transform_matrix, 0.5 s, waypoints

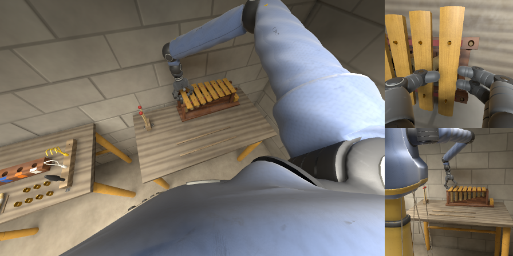R 841 -167 198, 2 -17 -99, -7 98 -17, 34, tips 0 -30 159, 15 26 159, -15 26 159. Base. Head -16 58. Camera 124 -24 924, 50 -14 -85, -28 -96 0
matrix: -0.997 -0.069 0.019 0.841 -0.071 0.983 -0.169 -0.167 -0.007 -0.170 -0.985 0.198; gripper: 0.034; thumb: 0.000 -0.030 0.159; index: 0.015 0.026 0.159; middle: -0.015 0.026 0.159
base: 0.000 0.000 0.000
head: -0.279 1.018

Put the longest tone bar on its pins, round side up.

matrix: -0.997 -0.069 0.019 0.841 -0.071 0.983 -0.169 -0.167 -0.007 -0.170 -0.985 0.196; gripper: 0.046; thumb: 0.000 -0.037 0.159; index: 0.015 0.032 0.160; middle: -0.015 0.032 0.160
